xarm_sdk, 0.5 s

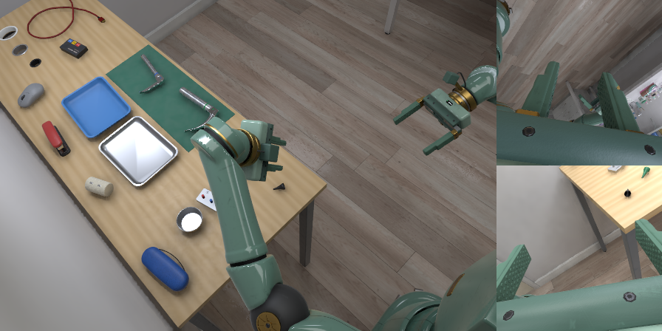R 413 -251 1013, 33 88 -35, 90 -41 -16, 110. L 575 69 1159, -9 -58 -81, 42 -76 49, 42. Camera 264 379 1874, 41 -30 -86, -73 -67 -11
right.set_servo_cartesian([412.8, -250.5, 1013.5, -155.1, -67.3, 42.4])
right.set_gripper_position(850)
left.set_servo_cartesian([574.7, 69.3, 1158.5, 148.7, 18.1, 18.5])
left.set_gripper_position(323)

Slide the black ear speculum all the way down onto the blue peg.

right.set_servo_cartesian([412.6, -250.8, 964.1, -153.6, -67.4, 41.0])
left.set_servo_cartesian([575.3, 69.3, 1107.8, 148.6, 18.6, 18.4])
